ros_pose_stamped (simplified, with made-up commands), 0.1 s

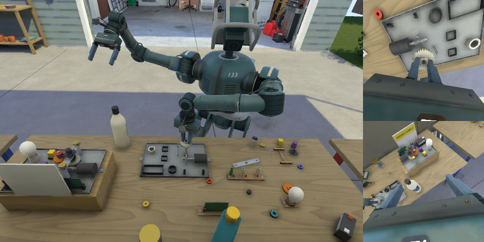R 426 -467 408, 72 7 -69, 10 -100 0, 110. L 408 -25 111, 0 0 -100, 0 -100 0, 21. Base. Camera 1009 275 743, -69 -38 -61, -49 87 2
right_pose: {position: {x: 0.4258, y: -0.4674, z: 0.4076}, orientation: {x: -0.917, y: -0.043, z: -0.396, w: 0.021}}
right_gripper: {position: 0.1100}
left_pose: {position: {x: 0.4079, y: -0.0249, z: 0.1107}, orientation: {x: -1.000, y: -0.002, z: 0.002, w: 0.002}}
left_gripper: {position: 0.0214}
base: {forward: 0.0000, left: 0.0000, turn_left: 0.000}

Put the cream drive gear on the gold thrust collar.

left_pose: {position: {x: 0.4081, y: -0.0249, z: 0.1053}, orientation: {x: -1.000, y: -0.002, z: 0.001, w: 0.002}}
left_gripper: {position: 0.0165}
